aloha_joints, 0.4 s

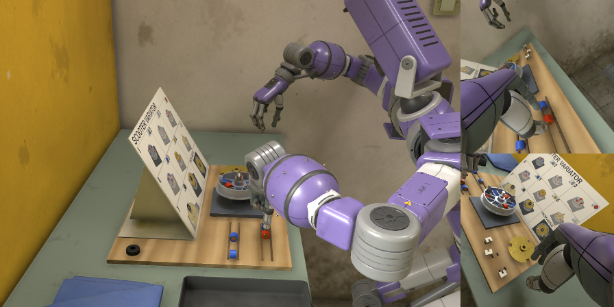R joints 127 83 -73 122 96 -67 5, 471 -271 149, 0 0 -100, 82 57 0, 29, tips 15 25 124, 23 69 126, 6 69 125, -10 40 66. L joints 116 62 -78 117 106 -63 -34, 453 133 61, 0 0 -100, -10 100 0, 11, tips 15 -28 124, 15 -66 125, 6 -43 74, -10 -40 66. Torso joints 253. Base. Camera 441 1114 657, 9 -91 -40, -99 -11 2
[2.025, 1.083, -1.360, 2.044, 1.855, -1.094, -0.597, 0.12, 0.015, -0.028, 0.124, 0.015, -0.066, 0.125, 0.006, -0.043, 0.074, -0.010, -0.040, 0.066, 2.211, 1.448, -1.279, 2.123, 1.673, -1.176, 0.086, 0.30, 0.015, 0.025, 0.124, 0.023, 0.069, 0.126, 0.006, 0.069, 0.125, -0.010, 0.040, 0.066, 0.253, 0.000, 0.000, 0.000]

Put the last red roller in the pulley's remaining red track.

[1.997, 1.063, -1.369, 2.022, 1.852, -1.098, -0.651, 0.15, 0.015, -0.026, 0.124, 0.015, -0.067, 0.125, 0.006, -0.044, 0.074, -0.010, -0.040, 0.066, 2.211, 1.448, -1.279, 2.122, 1.673, -1.176, 0.085, 0.30, 0.015, 0.025, 0.124, 0.023, 0.068, 0.126, 0.006, 0.069, 0.125, -0.010, 0.041, 0.065, 0.253, 0.000, 0.000, 0.000]
